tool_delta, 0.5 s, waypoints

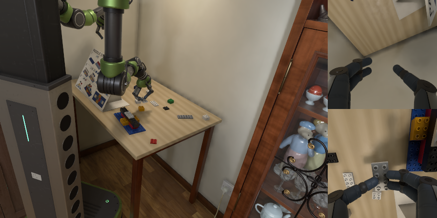R -62 618 1221, 0 100 0, -82 0 -57, 15, tips 0 -16 129, 12 16 131, -12 15 131. L -373 370 1662, 10 93 36, -99 13 -8, 44, tips 0 31 145, 12 -30 147, -12 -30 147. Base. Camera 698, 5 48 88, 99 -11 0

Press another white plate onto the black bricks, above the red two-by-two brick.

R517620507500501506485t500506497i500496498m500495498 L500500500500500500501t500500500i500500500m500500500 B500500500
